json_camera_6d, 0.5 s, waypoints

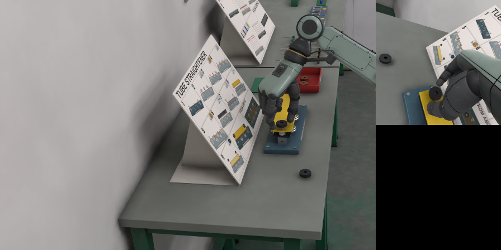R 259 -13 1731, 11 88 46, -86 32 -41, 24, tips 19 26 149, 20 87 150, 8 52 88, -14 49 77. Base. Camera 1749, -11 -88 -46
{"arm": {"position": [0.259, -0.013, 1.731], "rotation": [0.506, 0.348, -0.790, -0.856, 0.317, -0.408], "gripper": 0.024, "thumb": [0.019, 0.026, 0.149], "index": [0.020, 0.087, 0.150], "middle": [0.008, 0.052, 0.088], "ring": [-0.014, 0.049, 0.077]}, "base": [0.000, 0.000, 0.000]}

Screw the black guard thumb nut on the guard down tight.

{"arm": {"position": [0.274, -0.028, 1.755], "rotation": [0.506, 0.348, -0.789, -0.856, 0.317, -0.409], "gripper": 0.025, "thumb": [0.019, 0.026, 0.149], "index": [0.019, 0.086, 0.150], "middle": [0.008, 0.052, 0.089], "ring": [-0.013, 0.048, 0.079]}, "base": [0.000, 0.000, 0.000]}
